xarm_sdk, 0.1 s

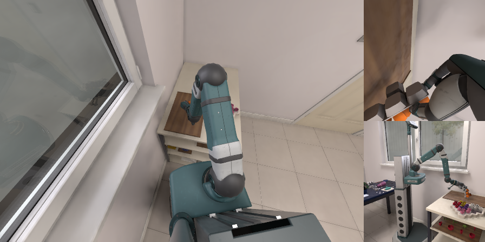R 643 9 101, 72 -53 -45, 59 81 -1, 11, tips 16 29 124, 16 64 125, 7 45 63. Base. Camera 11 163 805, 56 -8 -83, -15 -99 0
arm.set_servo_cartesian([643.1, 9.3, 101.1, -179.3, 63.5, 144.3])
arm.set_gripper_position(97)
arm.move_thumb(16.0, 28.6, 124.1)
arm.move_index(15.8, 64.3, 125.2)
arm.move_middle(6.8, 44.9, 62.6)
base.move(0.0, 0.0, 0.0)

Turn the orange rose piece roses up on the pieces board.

arm.set_servo_cartesian([648.5, 12.7, 97.6, -179.9, 69.6, 145.2])
arm.set_gripper_position(0)
arm.move_thumb(18.0, 48.6, 118.1)
arm.move_index(18.8, 45.3, 118.2)
